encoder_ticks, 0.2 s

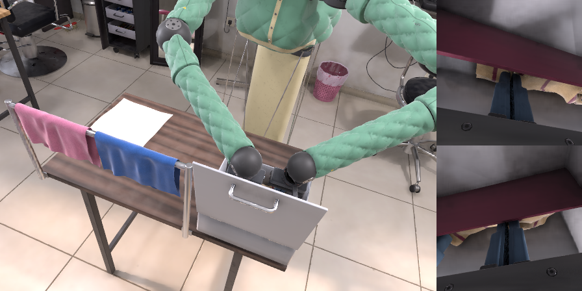R joints 73 -10 -101 58 101 -90 52, 681 315 838, -43 -12 -90, 28 -96 0, 3. L joints 83 66 -116 104 100 -60 55, 631 414 820, -20 -26 -94, 42 -89 16, 2. Torso joints 780. Camera 1330 587 1653, -62 -38 -69, -60 80 10
2883,1929,895,2706,3200,1027,2640,3,2997,2794,727,3229,3186,1369,2673,2,780

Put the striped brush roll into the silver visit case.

2883,1924,896,2697,3205,1018,2638,5,2998,2778,739,3188,3259,1299,2604,3,780
